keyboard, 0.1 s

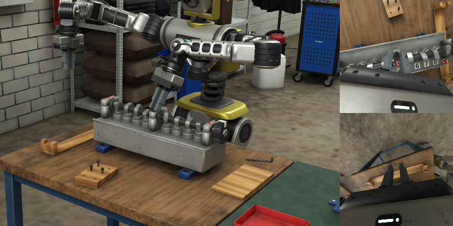R -365 511 2067, 0 100 0, 66 0 75, 18. L -26 554 1737, -37 90 -24, -54 0 84, 19. Base. Camera 738, 1 31 95, 100 -4 0

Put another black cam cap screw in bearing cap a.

L> d3 r6 w2
